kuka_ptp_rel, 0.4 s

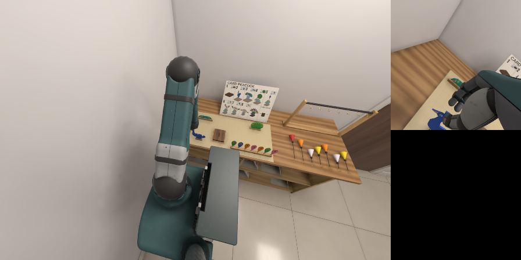R joints 88 41 130 -30 5, 94 -462 940, 5 -3 -100, -3 -100 3, 16, tips 15 31 124, 21 63 125, 4 63 126. Torso joints 776. Base. Head -78 54. Camera -45 102 1718, 12 -57 -81, -98 -21 0

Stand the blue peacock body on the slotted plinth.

PTP_REL {A1 -0.10, A2 9.80, A3 -4.50, A4 -5.65, A5 -0.13}
GRIP(0.6)
SET_thumb({thumb_x 0.1, thumb_y 6.2, thumb_z 0.0})
SET_index({index_x 0.0, index_y -6.3, index_z 0.1})
SET_middle({middle_x 0.0, middle_y -7.5, middle_z -0.2})
